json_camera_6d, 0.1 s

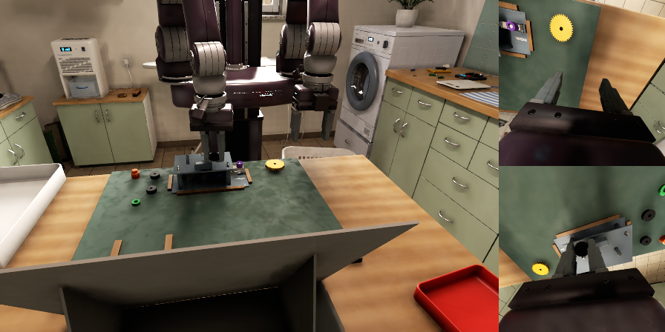R -85 -26 716, 0 87 50, -100 1 -3, 25. L 152 -78 741, -2 87 49, 99 -6 15, 70. Base. Camera 444, 1 -87 -49
{"right": {"position": [-0.085, -0.026, 0.716], "rotation": [0.031, 0.500, -0.866, -1.000, 0.014, -0.028], "gripper": 0.025}, "left": {"position": [0.152, -0.078, 0.741], "rotation": [-0.161, -0.490, 0.857, 0.987, -0.059, 0.152], "gripper": 0.070}, "base": [0.000, 0.000, 0.000]}

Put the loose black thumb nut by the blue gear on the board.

{"right": {"position": [-0.132, -0.010, 0.692], "rotation": [-0.143, 0.489, -0.860, -0.990, -0.077, 0.120], "gripper": 0.015}, "left": {"position": [0.152, -0.077, 0.740], "rotation": [-0.161, -0.490, 0.856, 0.987, -0.060, 0.151], "gripper": 0.070}, "base": [0.000, 0.000, 0.000]}
